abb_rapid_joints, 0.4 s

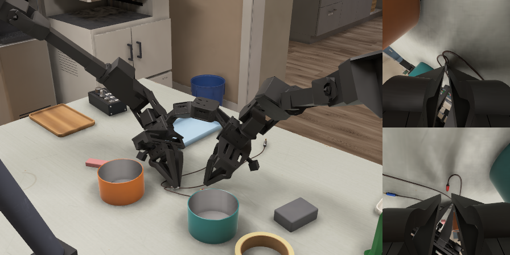R joints 46 34 83 37 53 -82, 357 -17 33, -18 51 -84, -95 -32 1, 16. L joints 40 34 98 68 56 -81, 330 42 16, -33 -72 -61, 86 3 -51, 5. Camera -248 -401 512, 73 51 -45, 57 -82 0
T_ROB_R: MoveAbsJ [46.3,34.2,83.2,36.9,53.1,-82.3], vmax, fine, tool0;
T_ROB_R: g_MoveTo 16.3;
T_ROB_L: MoveAbsJ [39.8,34.3,98.1,67.8,55.9,-80.9], vmax, fine, tool0;
T_ROB_L: g_MoveTo 5.4;

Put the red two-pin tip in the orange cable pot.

T_ROB_R: MoveAbsJ [47.1,35.1,86.1,40.8,48.2,-84.6], vmax, fine, tool0;
T_ROB_R: g_MoveTo 15.7;
T_ROB_L: g_MoveTo 2.8;
